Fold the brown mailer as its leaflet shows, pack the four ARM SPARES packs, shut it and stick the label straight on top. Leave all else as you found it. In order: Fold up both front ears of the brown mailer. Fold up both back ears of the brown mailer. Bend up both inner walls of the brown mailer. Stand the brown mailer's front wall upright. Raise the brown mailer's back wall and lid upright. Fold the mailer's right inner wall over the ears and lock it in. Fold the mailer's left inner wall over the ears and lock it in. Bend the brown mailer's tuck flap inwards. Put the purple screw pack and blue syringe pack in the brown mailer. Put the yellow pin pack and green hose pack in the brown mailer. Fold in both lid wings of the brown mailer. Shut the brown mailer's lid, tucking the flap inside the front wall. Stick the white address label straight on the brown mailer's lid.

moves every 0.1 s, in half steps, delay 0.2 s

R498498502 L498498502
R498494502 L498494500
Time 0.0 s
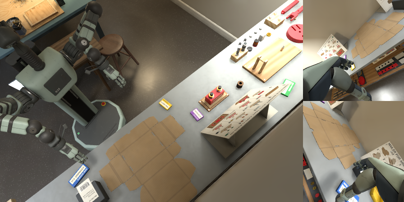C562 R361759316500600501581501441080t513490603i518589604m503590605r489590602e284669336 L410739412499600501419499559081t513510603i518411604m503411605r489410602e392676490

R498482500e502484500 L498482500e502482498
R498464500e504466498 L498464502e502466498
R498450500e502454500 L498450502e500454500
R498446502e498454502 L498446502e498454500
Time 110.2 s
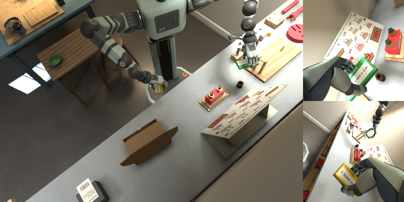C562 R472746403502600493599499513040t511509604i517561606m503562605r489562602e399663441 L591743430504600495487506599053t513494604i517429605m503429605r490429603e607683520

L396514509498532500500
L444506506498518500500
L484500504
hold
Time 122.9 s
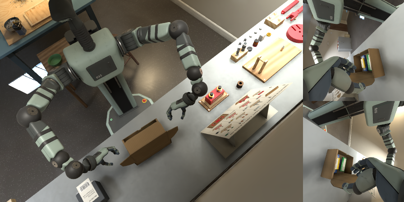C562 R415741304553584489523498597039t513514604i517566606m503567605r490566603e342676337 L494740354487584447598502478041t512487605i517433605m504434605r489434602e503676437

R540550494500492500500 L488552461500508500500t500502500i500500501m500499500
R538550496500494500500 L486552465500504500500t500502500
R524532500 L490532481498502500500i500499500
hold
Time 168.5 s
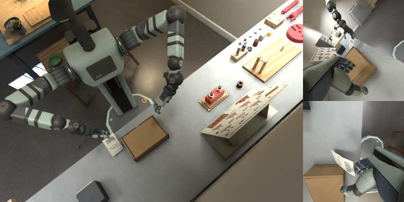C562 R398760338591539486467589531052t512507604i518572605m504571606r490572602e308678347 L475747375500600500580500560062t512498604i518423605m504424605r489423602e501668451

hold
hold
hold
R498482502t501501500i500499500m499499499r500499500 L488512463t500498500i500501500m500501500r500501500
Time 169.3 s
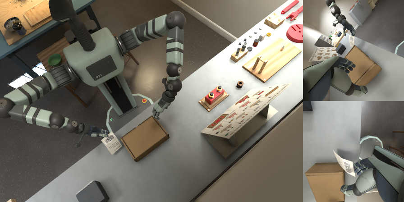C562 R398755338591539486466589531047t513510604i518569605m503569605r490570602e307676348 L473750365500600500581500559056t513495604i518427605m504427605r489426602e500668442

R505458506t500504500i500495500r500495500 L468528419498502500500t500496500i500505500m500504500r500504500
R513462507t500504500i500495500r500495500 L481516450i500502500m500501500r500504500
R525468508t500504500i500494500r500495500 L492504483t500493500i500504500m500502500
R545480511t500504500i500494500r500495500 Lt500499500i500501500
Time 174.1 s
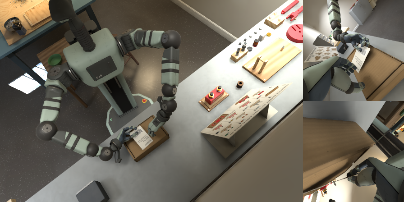C562 R437766343595518527468536587004t510537604i518541605m503567605r490550602e344705331 L466757346500600500581500558040t512487604i518435605m504434605r489434602e494674420

hold
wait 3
R496500502502506496500
R494500503503512492500
R492502501505514491500
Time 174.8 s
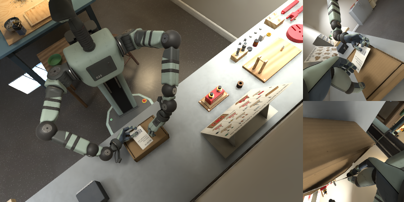C562 R437766343594518527468536587004t510537603i518541605m503567605r490550602e344705331 L466757346500600500581500558040t512487604i518435605m504434605r489434602e494674420

R492502501505514491500
R494508501
R498508502
R500506502498500498500
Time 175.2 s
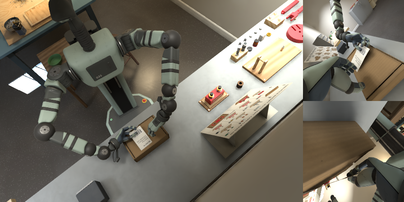C562 R436767343597512519478535591004t510537603i518541605m503567605r490550602e339708332 L466757346500600500581500558040t512487604i518435605m504434605r489434602e494674420

L500500502
hold
hold
L457512468
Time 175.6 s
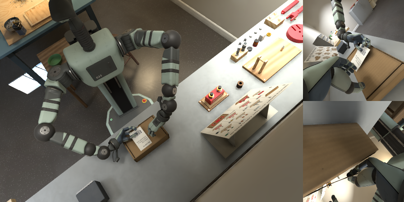C562 R435768343598511518480536591004t510537603i518541605m503567605r490550602e339709332 L466757346500600500581500558040t512487604i518435605m504434605r489434602e494674420

L419528436500500502500
L404538427
L422536442
L453538471e476538460
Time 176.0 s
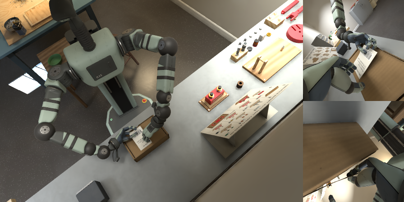C562 R436768343598511517480536591004t510537603i518541605m503567605r490550602e338709332 L456760337500600500581500558040t512487604i518435605m504434605r489434602e489677413

L481538494
L498532504
L502522504
L500512502
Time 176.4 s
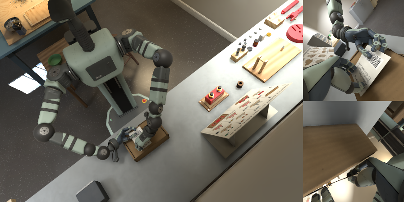C562 R435768343598511517480536591004t510537603i518541605m503567605r490550602e338709332 L448769331500600500581500558040t512487604i518435605m504434605r489434602e483684403

Rt504504499i499498499 L500512504m499500500
hold
hold
Rm500505501r501502500 Lm500499501
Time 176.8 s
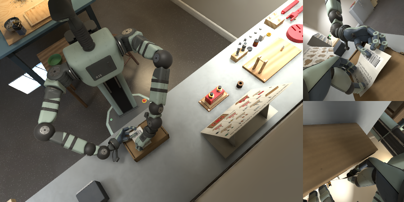C562 R435768343598511518480536591005t510537603i517541605m503567605r490550602e339709332 L448769331500600500581500558040t513488604i518435605m503435605r489434602e483685402

Rt504506498r501504501
Rm501505500r501505501 Lt499498500i500499500
Rm501505500r500505501 Lm500498501
Rm500505500r500504501
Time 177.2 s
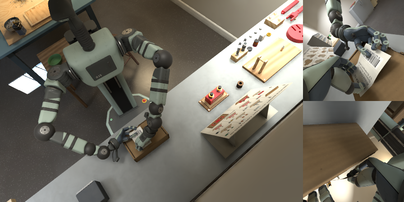C562 R435768343598511518480536591007t510536604i517541605m503571606r491552603e339709332 L448769331500600499581500558040t513488604i518435605m503435605r489434602e483685402

Rm500505500r500504501 Lt499497500
Rm500505500r500504500
Rm500505500
hold
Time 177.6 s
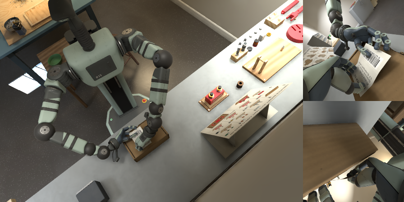C562 R435768343598511518480536591010t510536603i517541605m504577606r491558604e339709332 L448769331500600499581500558041t513488604i518434605m503435605r489434602e483685402

Lm500497501
Lt499497500
Lt499496500
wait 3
R500500500 Lt498496500
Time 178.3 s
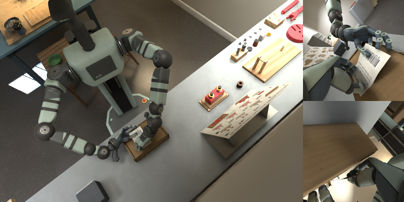C562 R435768343598511517480536591012t510536603i517541605m504581606r491560604e339709332 L448769331500600499581500558040t513487604i518434605m503435605r489434602e483685402

hold
hold
R500498500t502503499m500503500r500502500
Rt501500500i500501500m500499500r499500500
R496496504t500499500m500500499r500501500
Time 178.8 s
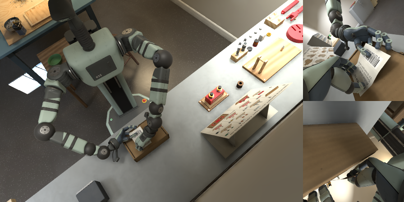C562 R435768343598511518480536591012t509536603i517541605m504581606r491560604e339709332 L448769331500600499581500558040t513487605i518434605m503435605r489434602e483685402

R495494507m500501500
R491494511t501499500i500503501r501501500
R488492517r500502500
R482492522t501496500i500510502m500505500r500505500
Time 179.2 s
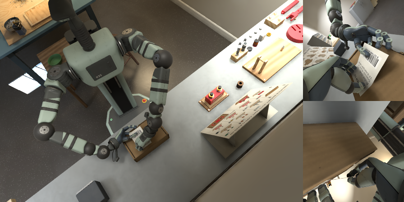C562 R435767343598511517480536591014t508534604i517539604m504582605r490561604e338709332 L448769331500600500581500558040t513487605i518434605m503434605r489434602e483685402

R481492526t503487500i500519501m500505500r499506499
R478492524t504477499i500526499m500505499r499508499 Lm500498501
R476492525t503480500i500532495r499508499 Lt496501500m500499501
R472494523i500532494r500504499 Lt496503501m500500501
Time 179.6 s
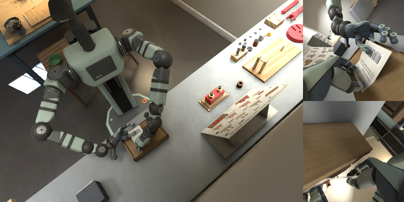C562 R433766346598511517480536591024t510528604i517544606m504587606r490565603e335707332 L447769331500600500582500558037t514483604i518434605m504433605r489434602e483685402

R474494517i500512500 Lt497504501
R485496510i500498503r500498500 Lt496505501m500501501
Ri500492504 Lt496506500
Ri501494502 Lt496506500
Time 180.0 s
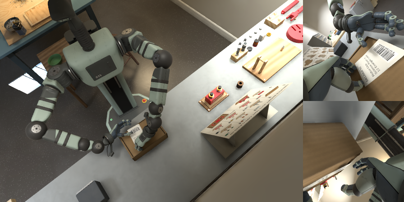C562 R427765350598511517480536591062t513509604i517579601m504590605r490572602e330706333 L447769331500600499581501558036t513482605i518434605m504433606r489434602e483685402

R502500502 Lt496507500
hold
Lt497507500m499500500
Lt497507500
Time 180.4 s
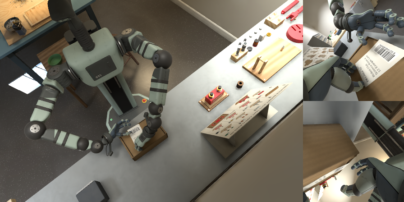C562 R427765351598511517480536591059t513508604i518570605m504590605r490570602e330705333 L447769330500600499581501558037t513484605i518434605m504434606r489434602e483685402

Lt497508500
R502500502
Rm500499500 Lt498508500
Rm500498500 Li500501500
Rm500497500 Lm500500499
Rm500497500 Lt499507500
Rm500497500 Lt500504500
Rm500497500 Lt501497500i500502500m500501500
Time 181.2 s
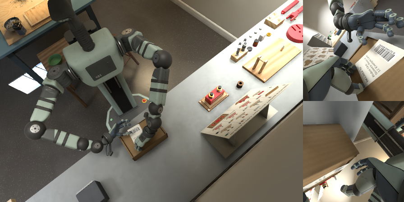C562 R427765351598511517480536591057t513508604i518570605m504587605r490570602e330705333 L447769330500600499582501558042t511489604i518434605m503434605r489434602e483686402

Rm500497500 Lt501492500i500504500m500502500
Rm500497500 Lt502488499i500506499m500503500
hold
Rm500497500 Lt501491499i500503499
Rm500497500 Lt501495499i500499500m500499500
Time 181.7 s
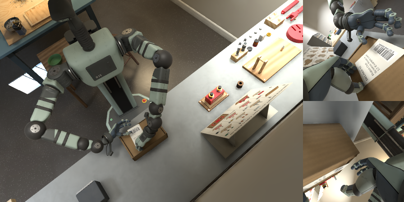C562 R427765351598511518480536591055t513508604i518570605m504583605r490570602e330705333 L448770331500600500581500558035t512485604i518438605m503437605r489434602e483685402

Rm500497500 Lt500498500i500497501
R496500498500500502500m500497500 L498508502t500499501i500497501
R487504493503500508500m500497500 L498496504t500500501m500498501
R475508488504500516500m500497500 L497486506i500497500
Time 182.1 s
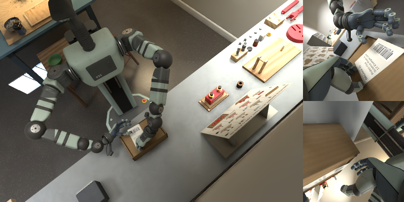C562 R427765351598511518480536591054t513508604i518570605m504579605r490570602e330705333 L448770331501600500581500558033t512484604i518439605m503437604r489434602e483685402

R466512485504502522500m500497500 L485482514500512500500t501500500
R465514488505502526500 L472486525498522500500t500502500i500499500r500501500
R473518493502502524500m500497500 L475498527498518500500t500503500i500498500m500499500r501500500
R483520496502502522500 L486506520t500502500r500499500
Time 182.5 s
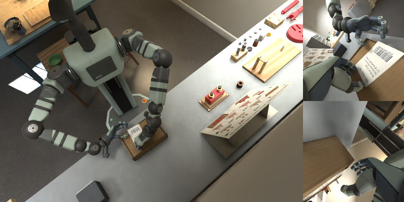C562 R421768348596522517476530592052t513508604i518570605m504576605r490570602e328703333 L446767332500600500584500554036t513484605i518436605m503436605r489434602e483683403

R494520499m500497500 L497508510
R500516500m500497500 L500508504
R500514502m500497500
R498510502 L500502502
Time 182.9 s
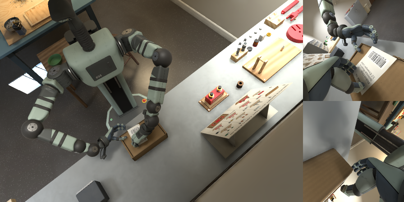C562 R418772346593533517474526593050t513509604i518570605m504573605r490570602e329701333 L443769335500600500587500549039t512486605i518435605m503435605r490434602e483683403

Lr500501500
hold
hold
hold
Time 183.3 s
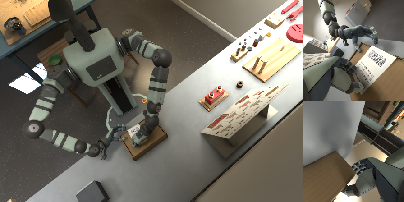C562 R418774346593533517474526593049t512508604i518570605m504570605r490570602e329702333 L443769335500600500587500549039t512486605i518435605m503435605r489434602e483683403

hold
R502500504 L500500504
Rt500501501
hold
R500498504
Rt501501500
hold
